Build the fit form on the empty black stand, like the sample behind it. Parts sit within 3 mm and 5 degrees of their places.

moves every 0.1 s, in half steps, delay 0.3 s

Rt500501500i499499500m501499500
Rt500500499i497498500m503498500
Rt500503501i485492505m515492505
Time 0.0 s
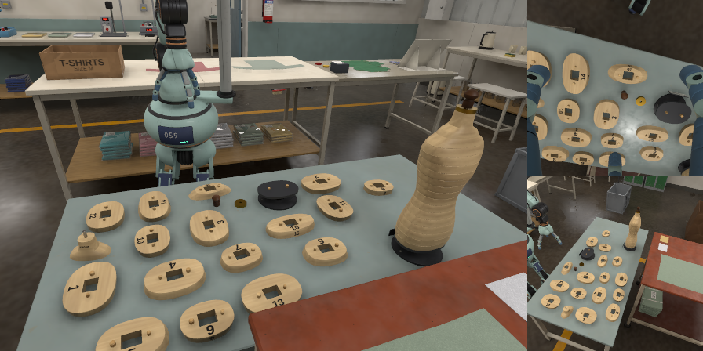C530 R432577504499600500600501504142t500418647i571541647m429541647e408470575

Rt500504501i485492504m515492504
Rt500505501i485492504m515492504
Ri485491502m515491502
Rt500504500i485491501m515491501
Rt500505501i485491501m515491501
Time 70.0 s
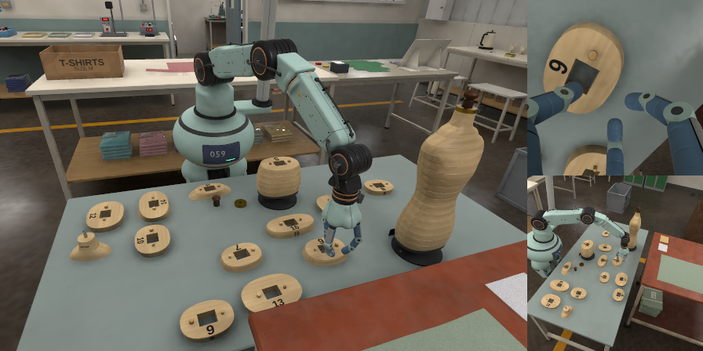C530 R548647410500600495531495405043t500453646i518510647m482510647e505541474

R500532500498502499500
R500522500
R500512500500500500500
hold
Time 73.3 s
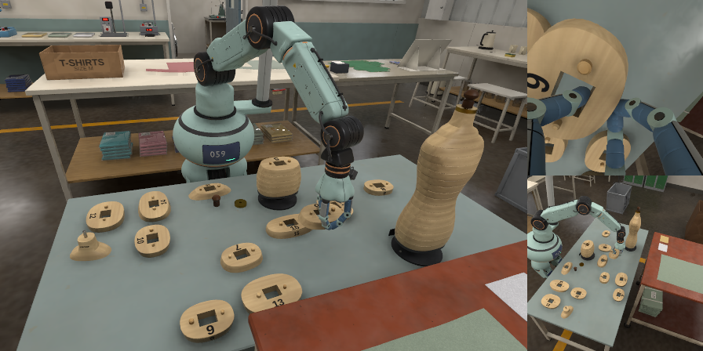C530 R543632421501600494531494405017t500463646i505503646m495503646e502522480

R458454587502498501500
R456462590
R457470593
R459480594
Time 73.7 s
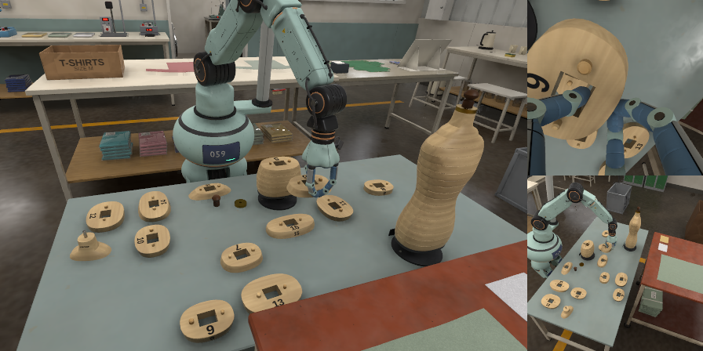C530 R535619438501600494532494405017t500463646i505503646m495503646e495501492

R456486595
R459494590
R461502582502498501500
R469510565
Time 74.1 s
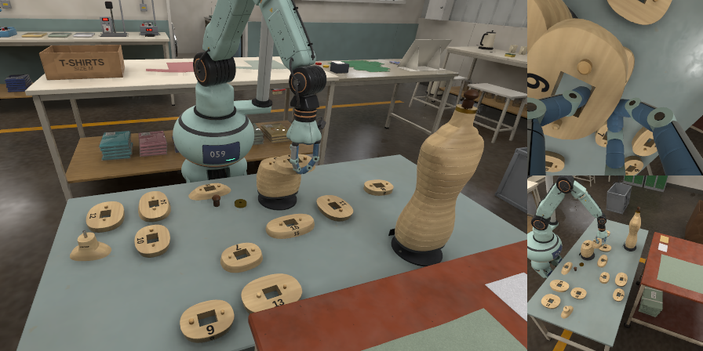C530 R526613459501600494532494406017t500463646i505503646m495503646e487487504

R478514550
R486514531
R494512515
R497508505
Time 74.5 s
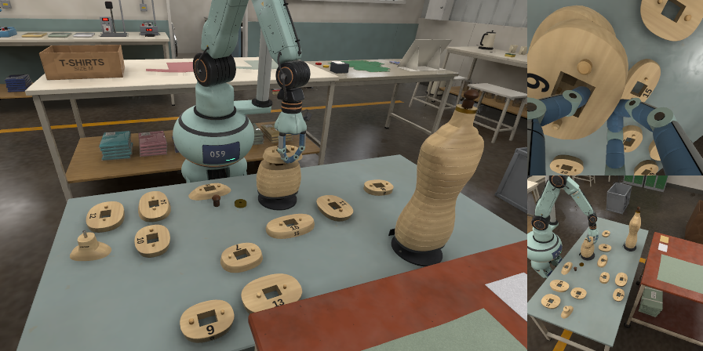C530 R519614475501600494533494406017t500463646i505503646m495503646e482481513

R499502502
hold
hold
hold
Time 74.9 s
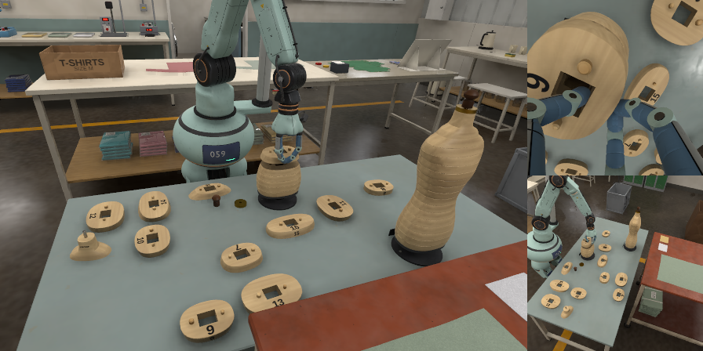C530 R517616478501600495533495406017t500463646i505503646m495503646e482481513

R503504499
R502508501498500499500
R502508501
R502508501498500499500
R500508500
R500508500
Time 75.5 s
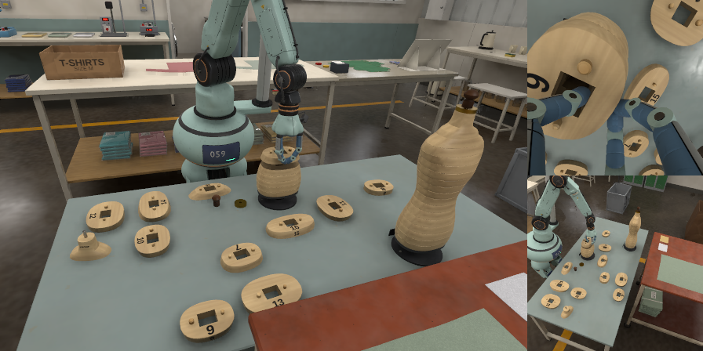C530 R518617478501600494533494406017t500463646i505503646m495503646e482481513

R500508500
R500508500
R500508500
R501508498
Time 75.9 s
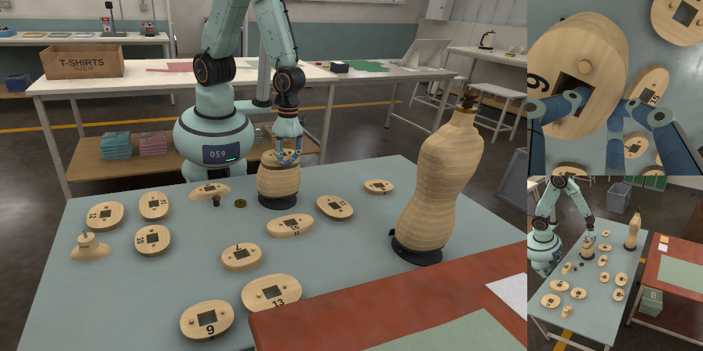C530 R518619478502600493533493406017t500463646i505503646m495503646e483482512

R501508498
R501508498
hold
R500502500
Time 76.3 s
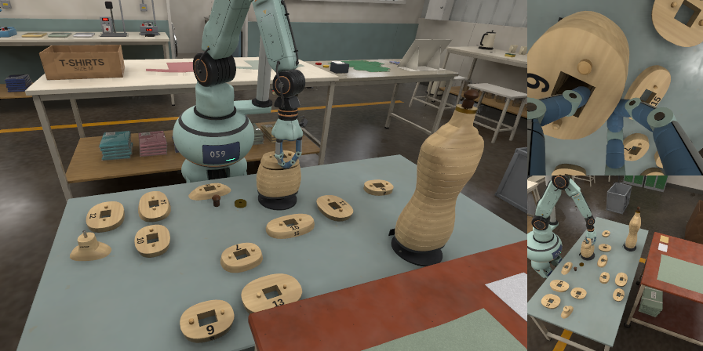C530 R518621478502600493533493406017t500463646i505503646m495503646e485483511

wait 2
Rt500499499i492495493m508495493
Rt500488500i506503500m494503500
Rt500484499
Ri505504500m494504500
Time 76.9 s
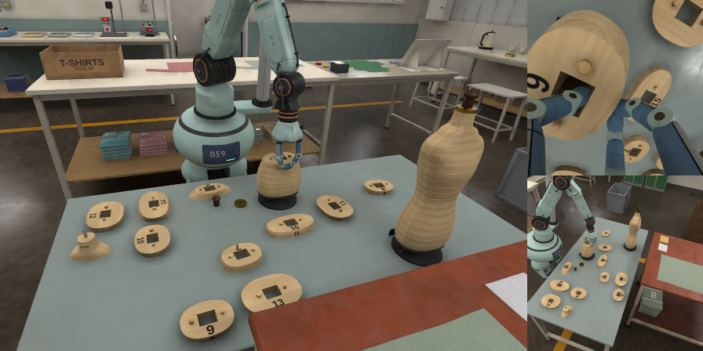C530 R518622478502600493533493406017t500463646i505503646m495503646e485484510

Rt500500501i507505501m493505501
Rt500506501i508505501m492505501
Rt500507501
hold
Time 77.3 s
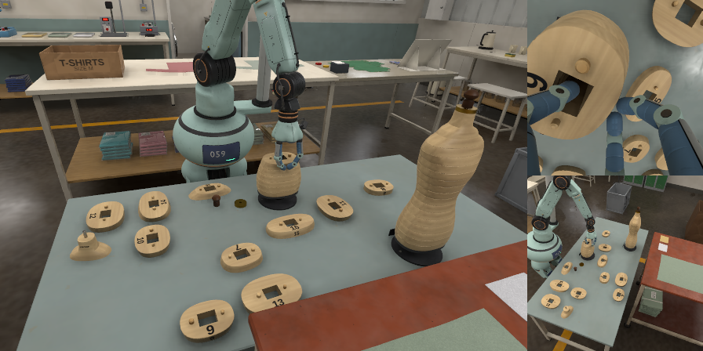C530 R518622478502600493533493406034t500448645i510505645m490505645e485484510

hold
R500488500
R498476499
R496472491
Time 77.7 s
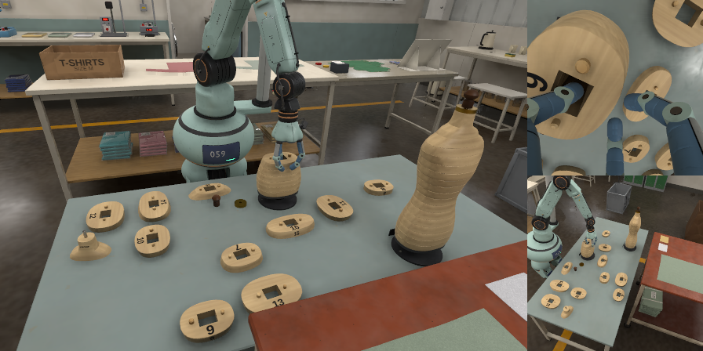C530 R518622478502600493533493406041t500454646i517510646m482510646e485484510

R493472477
R483476450
R473482424500498500500
R468490405500496500500
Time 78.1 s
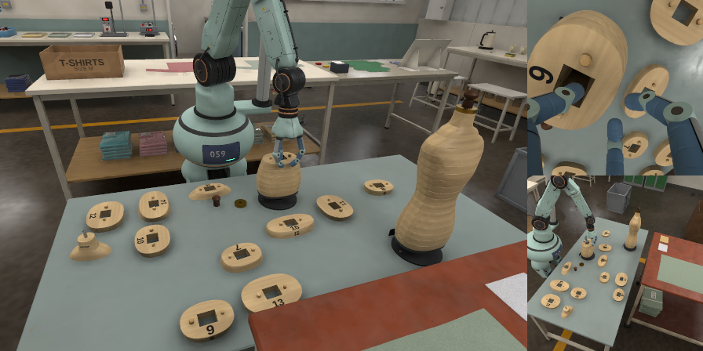C530 R518618477502600493533493406042t500455646i518510646m482510646e483482512

R465500398502496501500
R462510394502494501500
R463518397
R464524400499494502500
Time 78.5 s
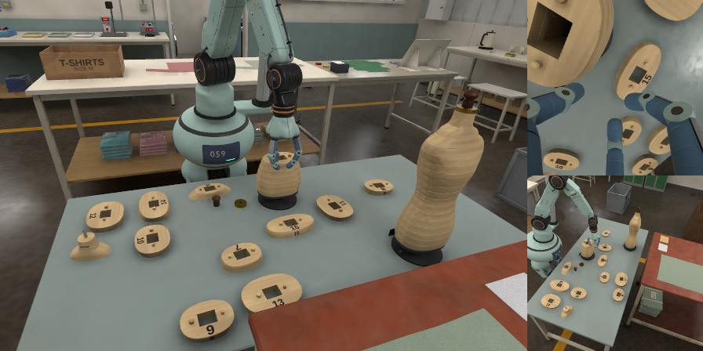C530 R512614462502600494534493406042t500455646i518510646m482510646e479482508

R465532401499494502500
R466540404501494503500
R466548404502494501500
R467556409500496500500
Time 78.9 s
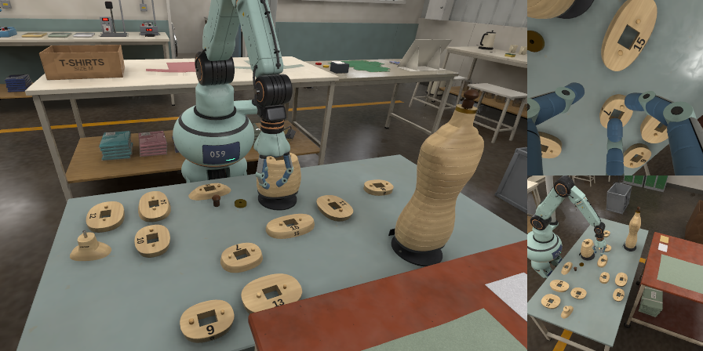C530 R504617440502600496538495408042t500455646i518510646m482510646e478490495

R471562416499496502500
R475564425499496502500
R479564437
R484560456498498499500
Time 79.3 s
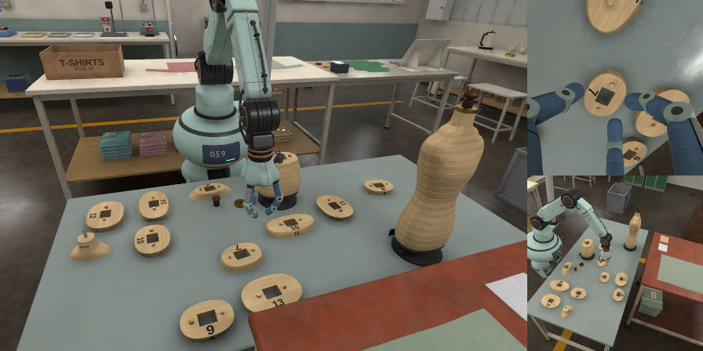C530 R497628419502600498542497409042t500455646i518510646m482510646e477504480

R490550473
R496538486497498501500
R500524493
R501510498
